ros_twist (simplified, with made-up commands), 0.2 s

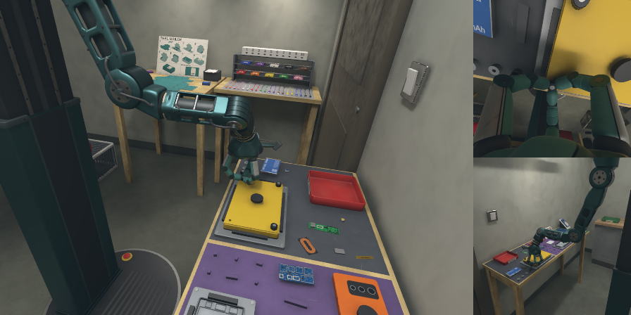R 470 108 870, 1 0 -100, -22 -97 0, 11, tips 0 -14 136, 12 7 136, -11 6 136. Base. Camera 585 -542 1305, -18 86 -48, 97 24 6

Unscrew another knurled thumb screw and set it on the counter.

twist: {linear: {x: 0.000, y: 0.000, z: 0.000}, angular: {x: -0.01, y: 0.00, z: 2.07}}
gripper: {position: 0.000}
thumb: {thumb_x: 0.000, thumb_y: 0.005, thumb_z: -0.005}
index: {index_x: 0.000, index_y: 0.000, index_z: 0.000}
middle: {middle_x: 0.000, middle_y: 0.000, middle_z: 0.000}
cmd_vel: {linear: {x: 0.000, y: 0.000}, angular: {z: 0.00}}
